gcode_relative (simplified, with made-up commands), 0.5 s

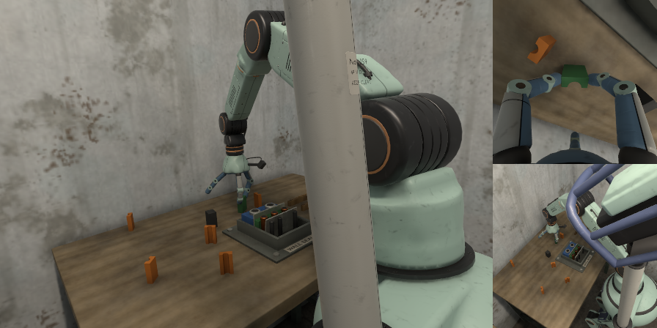R 556 -135 51, -1 0 -100, -6 100 0, 97, tips 0 -30 146, 24 16 147, -97 56 127. Base. Camera -226 421 397, 77 -59 -24, -62 -78 -6

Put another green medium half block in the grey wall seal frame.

G91 G1 X1.0 Y0.0 Z11.4 A0.0 B0.0 C0.0 S82.5
M100 (thumb) 0.0 1.1 -0.2
M100 (index) -0.2 -1.6 -0.4
